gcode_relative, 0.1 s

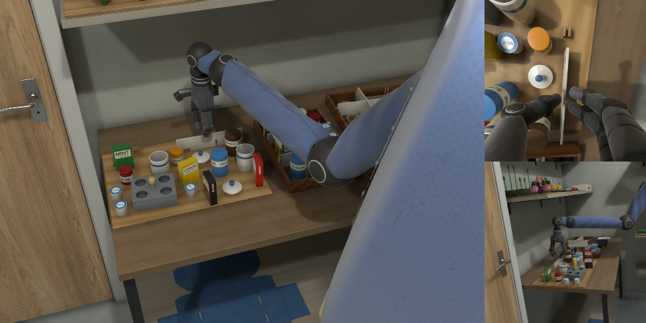R 909 -464 86, 7 -5 -100, 81 -58 9, 12, tips 0 -18 176, 15 17 178, -15 17 177. Base. Camera 2 521 1021, 48 -62 -63, -80 -60 -2

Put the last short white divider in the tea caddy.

G91 G1 X0.0 Y0.0 Z-3.5 A0.0 B0.0 C0.0 S12.7
